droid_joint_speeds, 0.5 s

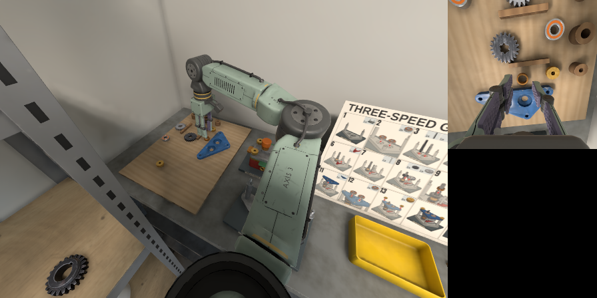R joints 31 105 -87 81 104 -95 -6, 794 110 67, 0 0 -100, 84 -54 0, 36. Torso joints 619. Base. Head 3 44. Camera 238 4 492, 72 4 -69, 5 -100 0

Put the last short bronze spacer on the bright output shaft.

[0.01, -0.09, -0.04, 0.05, -0.08, 0.06, 0.02, 0.70, 0.000, 0.000, 0.000, 0.000, 0.00, 0.00]
